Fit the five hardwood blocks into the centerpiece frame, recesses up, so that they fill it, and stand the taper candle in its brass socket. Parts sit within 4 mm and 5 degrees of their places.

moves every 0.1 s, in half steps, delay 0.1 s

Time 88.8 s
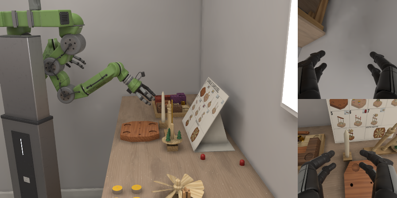C516 R502619668575566495493500400062t519461646i518539646m482539646r482461646e386611676 L371592814542565564416500554112t518564647i518436647m482436647r482564646e317607728

R531528498t500505500
R536532497502498501500t500505500i500495500m500495500r500505500
R536532497t500505500i500495500m500495500r500505500
R534532497t500505500i500495500m500495500r500505500
R527524498t500505500i500495500m500495500r500505500
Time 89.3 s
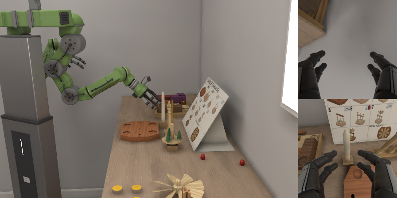C516 R510626668574567496494500400049t519468647i518533646m482533647r482467646e392613676 L371592814542565564416500554112t518564647i518436647m482436647r482564646e317607728

R516514498t500505500i500495500m500495500r500505500
R507506499t500505500i500495500m500495500r500505500
Rt500505500i500496500m500495500r500504500
Rt500505500i500496500m500495500r500504500
Rt500505500i500496500m500495500r500504500
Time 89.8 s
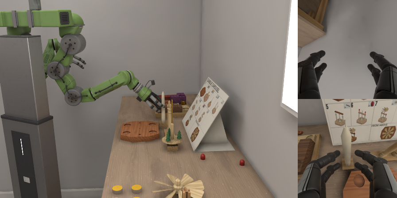C516 R515630667574567496494500400032t519477647i518525646m482525647r482475646e395614675 L371592814542565564416500554112t518564647i518436647m482436647r482564646e317607728

Rt500505500i500496500m500495500r500504500
Rt500505500i500496500m500495500r500504500
Rt500505500i500496500m500495500r500504500
Rt500505500i500496500m500495500r500504500
Rt500505500i500496500m500495500r500504500
